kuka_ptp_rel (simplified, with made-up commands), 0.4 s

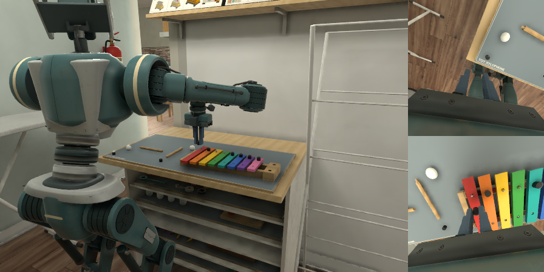R joints 70 62 -79 122 -101 89 70, 372 -247 97, -1 0 -100, -20 -98 0, 14. L joints 72 59 -77 135 -99 94 -106, 318 202 129, 0 0 -100, 0 -100 0, 28. Torso joints 353. Base. Camera -698 -621 460, 91 30 -29, 30 -95 -2

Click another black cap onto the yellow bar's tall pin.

R: PTP_REL {A1 -2.14, A2 9.16, A3 0.87, A4 -2.94, A5 0.95, A6 -3.70, A7 -11.62}
R: GRIP(6.8)
